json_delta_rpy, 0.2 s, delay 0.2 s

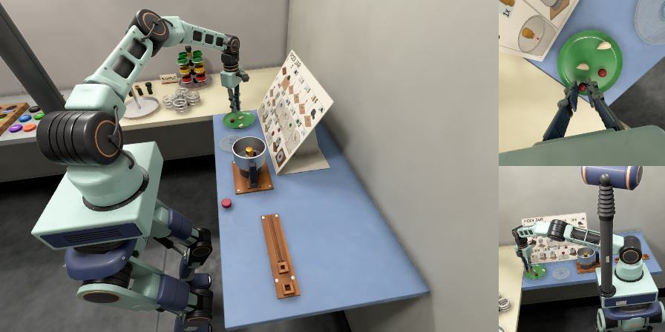R 361 575 852, 1 0 -100, -59 -81 0, 19. Base. Camera 320 -415 1435, 6 71 -70, 99 -14 -5

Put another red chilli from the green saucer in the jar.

{"arm": {"position": {"x": -0.6, "y": -37.9, "z": 20.5}, "rotation": {"roll": 0.1, "pitch": 0.5, "yaw": 4.9}, "grip": 0.13}}
